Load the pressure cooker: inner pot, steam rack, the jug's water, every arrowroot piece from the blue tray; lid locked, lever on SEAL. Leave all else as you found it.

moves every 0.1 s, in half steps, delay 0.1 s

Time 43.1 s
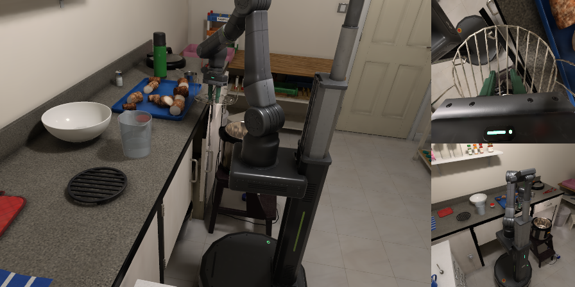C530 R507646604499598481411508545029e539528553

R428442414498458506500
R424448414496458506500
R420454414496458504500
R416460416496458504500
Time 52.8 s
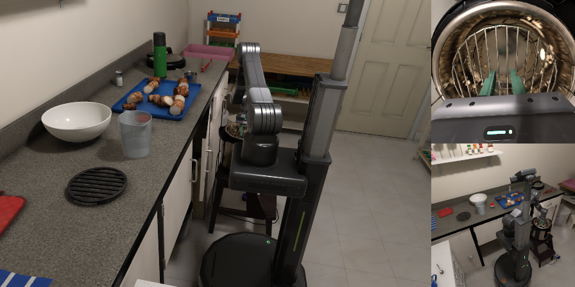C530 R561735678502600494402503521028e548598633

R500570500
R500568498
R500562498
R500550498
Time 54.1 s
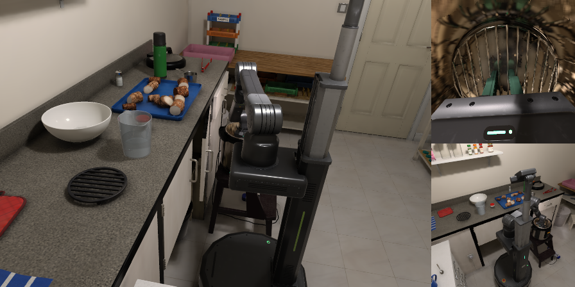C530 R561759678502600494402503521022e548620637

R500464500
R498454502
R498456500
R498460500
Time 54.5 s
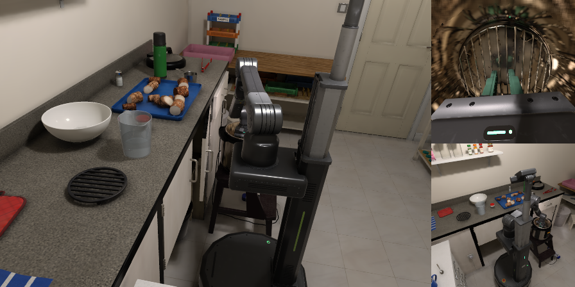C530 R561750678502600494402503521022e548612636

R500468500
R500484500
R500494500
hold
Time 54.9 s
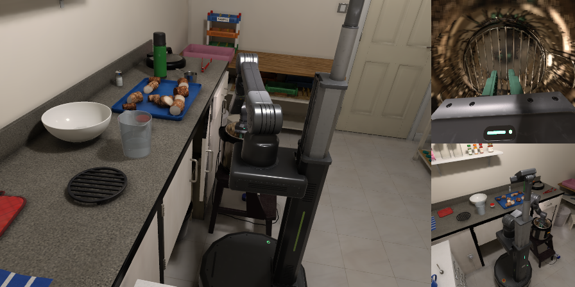C530 R561746679502600494402503521022e548608636

hold
hold
hold
R498500496
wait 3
R498474498
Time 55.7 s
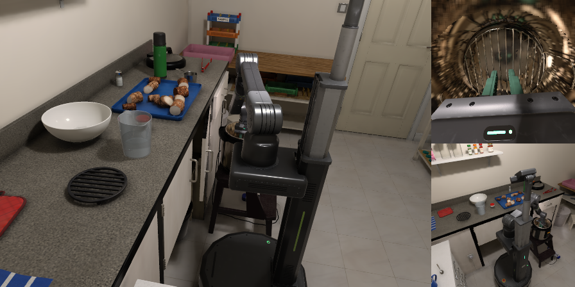C530 R560747678502600494402503521022e548608635

R498446498
R500422498
R500408498500500500538
R500402498
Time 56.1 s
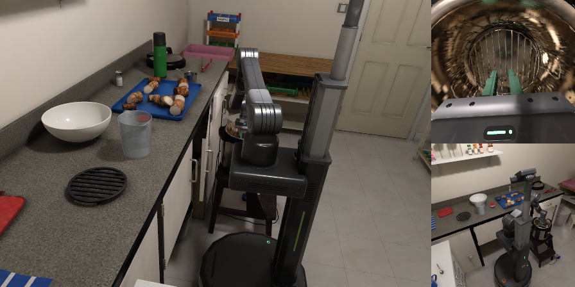C530 R560734678502600494402503521022e548595632

R496402492
R484404474498496500500
R470406456498494500500
R458408442498492500500
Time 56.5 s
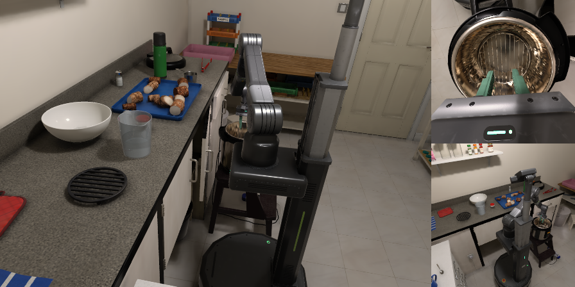C530 R558712675502600494402503519057e547576622

R452412430498492502500
R448418424498490502500
R446422422496490500500
R444424420496490500500
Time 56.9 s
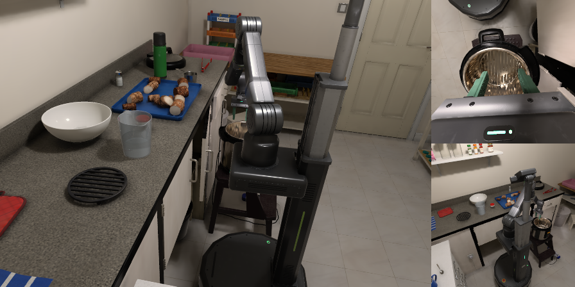C530 R547693659502600493401503512060e541557607

R444426418496488502500
R444428418496488502500
R442428418496488500500
R440428418496486500500
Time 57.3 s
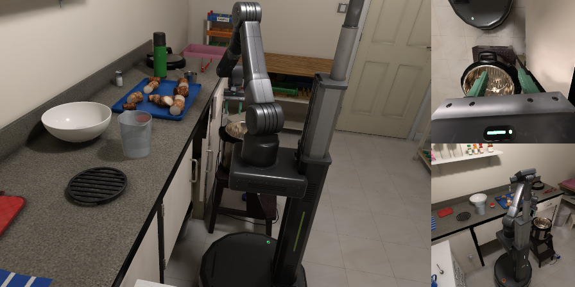C530 R535677641502600491400502504060e536543588

R440430418494486502500
R442432418494486502500
R440432418496484500500
R436434416496484500500
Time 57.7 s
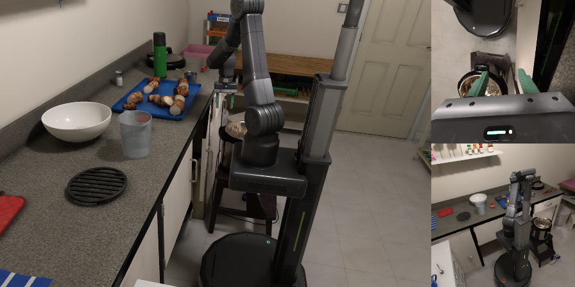C530 R522661623503599488400502492060e536533568

R434436416494486500500
R432438418494486502500
R430440418496484502500
R428442418496484500500
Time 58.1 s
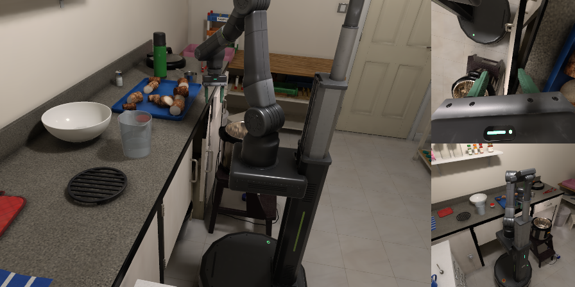C530 R507648605504599486402502481060e539527551

R426446418494484500500
R422450418494486500500
R418456418494486500500
R414462418494484500500
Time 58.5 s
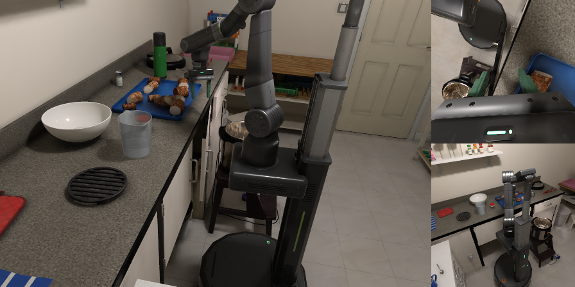C530 R491636587507598484405502469060e541526542

R412466418496484500500
R410470418496486500500
R408472418494488500500
R408474420494488500500
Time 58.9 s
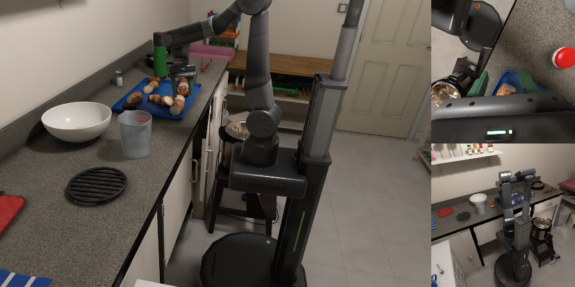C530 R472629569510598482409501458060e535527538

R410476420496488500500
R408476420496488500500
R408476420496490500500
R408476420496490500500
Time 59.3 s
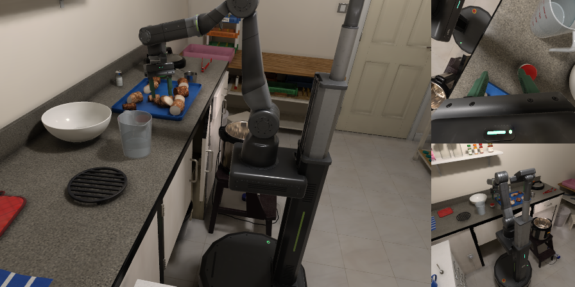C530 R452623551512597481413501450060e524530535

R412474422496490502500
R418474426498494502500
R428476434498496500500
R446484452498496500500
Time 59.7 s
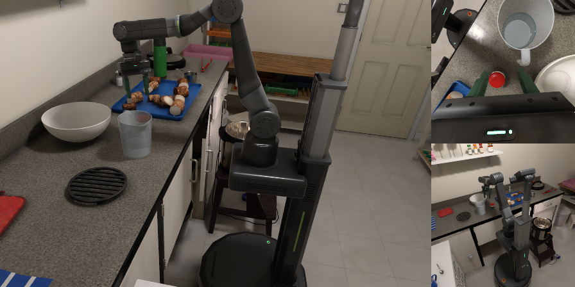C530 R433618534514597480417501445060e511535530

R466488470
R484492486
hold
R502500500
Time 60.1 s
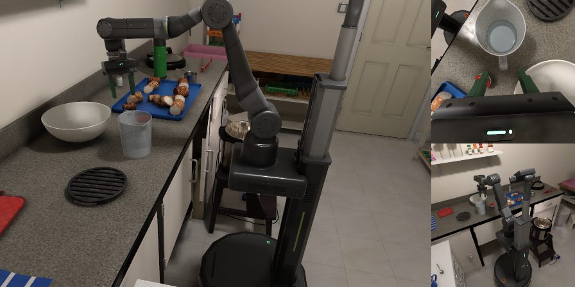C530 R426616528514597480417500444060e508537528

hold
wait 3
R504498502
hold
hold
